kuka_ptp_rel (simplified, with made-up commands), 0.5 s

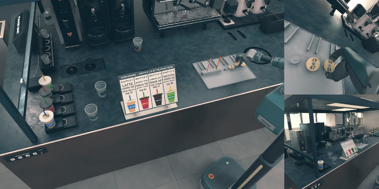R joints 49 61 -63 67 44 -46 56, 611 -510 53, 3 0 -100, 81 -59 2, 42, tips 15 17 124, 23 75 125, 7 74 125, -10 40 61, -22 39 56. Torso joints 854. Base. Camera -131 1072 1438, 52 -37 -77, -58 -81 0

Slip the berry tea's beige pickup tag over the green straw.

PTP_REL {A1 9.00, A2 6.02, A3 0.74, A4 8.86, A5 6.19, A6 -11.56, A7 -4.81}
GRIP(27.2)
SET_little({little_x -0.2, little_y 1.0, little_z -0.9})
